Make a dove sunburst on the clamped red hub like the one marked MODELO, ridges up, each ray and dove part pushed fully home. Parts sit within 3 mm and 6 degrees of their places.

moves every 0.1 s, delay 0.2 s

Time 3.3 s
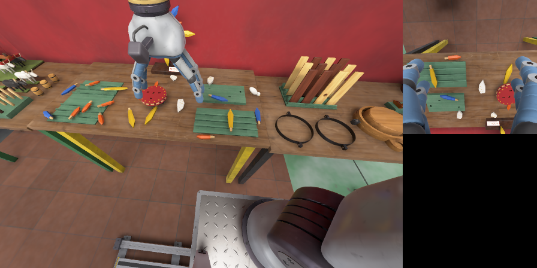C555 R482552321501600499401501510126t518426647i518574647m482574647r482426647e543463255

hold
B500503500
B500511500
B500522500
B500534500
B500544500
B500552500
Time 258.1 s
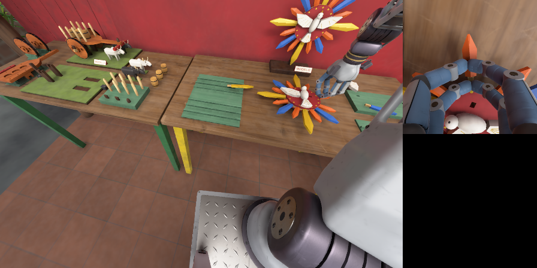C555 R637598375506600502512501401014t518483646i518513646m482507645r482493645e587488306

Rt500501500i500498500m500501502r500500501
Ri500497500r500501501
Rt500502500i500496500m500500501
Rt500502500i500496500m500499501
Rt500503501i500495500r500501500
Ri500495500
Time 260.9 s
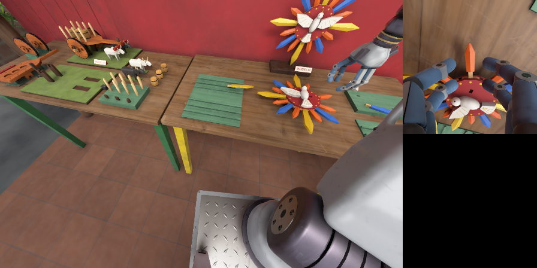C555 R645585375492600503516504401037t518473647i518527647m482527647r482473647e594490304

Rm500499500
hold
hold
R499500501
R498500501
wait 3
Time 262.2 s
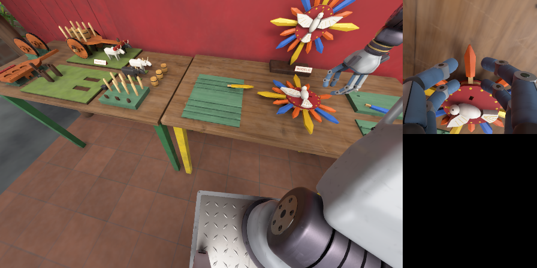C555 R642596375495600504516505401029t518477646i518522646m482523646r482477646e593491305

R499512501
R500505500
hold
hold
hold
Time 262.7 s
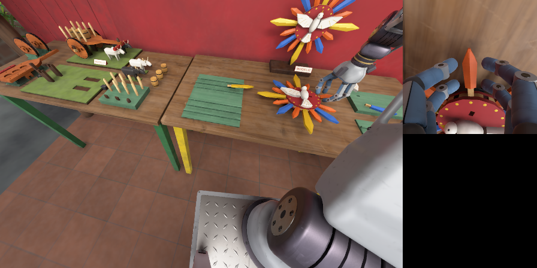C555 R642601375497600504515505401033t518475647i518525647m482525646r482475647e594493307

Rt500503500i500497500m500497500r500503500
Rt500505500i500495500m500495500r500505500
Rt500505500
Rt500505500i500495500m500495500r500505500
Rt500505500i500495500m500495500r500505500
Rt500505500i500495500m500495500r500505500
Rt500499500i500495500m500495500r500505500
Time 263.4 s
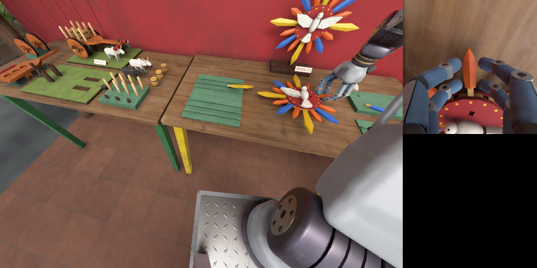C555 R642601375497600504515505401020t518482647i518518647m482518646r482482647e594493307

Rt500499500i500500499m500495500r500505500
Rm500501500r500502500
Rt500515494i500481492m500482492r500518492
Rt500527487i500465481m500466480r500534480
Rt500529484i500462477m500461475r500539474
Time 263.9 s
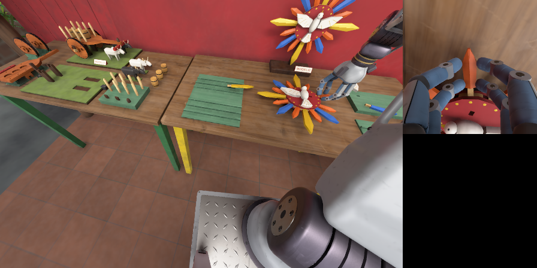C555 R642600375497600504515505401014t518485646i518515645m482515646r482486647e594493307

R503500501t500518489i500474483m500465477r500535476
R507499501t500519489i500474483m500464476r500536476
R510496501499500500500t500519488i500473482m500463475r500537474
Rt500520487i500472481m500462474r500538473
Rt500521487i500472480m500461473r500539472
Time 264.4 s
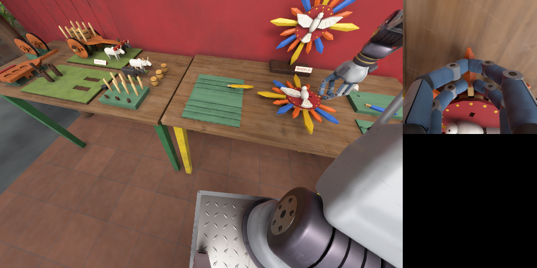C555 R645600376496600503515504401000t518494643i518503641m482512645r482489645e595494307

R500500500t500520487
Rt500514491i500480487m500468480r500532480
Rt500507495i500488493m500476487r500524487
Rt500501499i500497499m500485493r500515493
Rt500494502i500507503m500495498r500505498
Rt500492503i500512505m500499500r500501500
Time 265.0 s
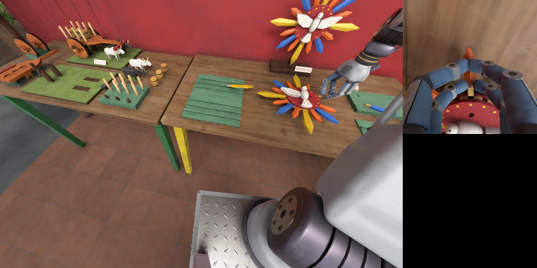C555 R645599376496600503515504401000t518492643i518503641m482512645r482489645e595494307

Rt500495502i500508503m500497499r500503499
Rt500511494i500486492m500479489r500521489
Rt500525485i500467477m500465476r500535476
Rt500526484i500465474m500460471r500540470
Rt500517490i500476484m500464476r500536475
